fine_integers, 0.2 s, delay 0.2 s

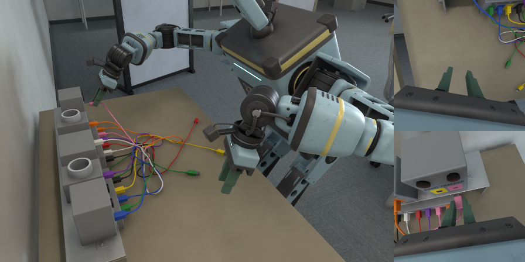R 649 -330 134, 58 -1 -82, 0 -100 0, 16. L 443 359 199, 27 -11 -96, -34 -94 1, 32. Base. Camera 720 829 680, -34 -78 -53, -91 40 0
64932,-33016,13426,29885,-25,9530,1578,44310,35938,19872,30059,-5236,4496,3172,0,0,0

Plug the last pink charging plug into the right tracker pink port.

65243,-33070,13526,29887,-56,9528,774,44309,35930,19869,30057,-5237,4495,3172,7,-3,0
